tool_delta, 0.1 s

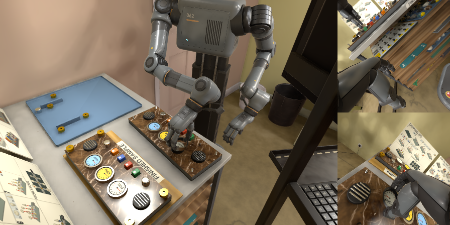R 48 588 600, -9 100 -2, -77 -8 -63, 55, tips 17 4 124, 26 76 125, 6 76 124, -13 42 57. L 334 750 816, 0 100 0, 83 0 56, 80, tips 17 2 123, 28 -94 124, 6 -95 125, -17 -96 121. Base. Camera 1533, 1 60 80, 100 -1 0

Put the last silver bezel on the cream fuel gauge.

R500502503497499500485t501518499i499490499m500492498r500499500 L500500500500500500501t500500500m500501500r500500500
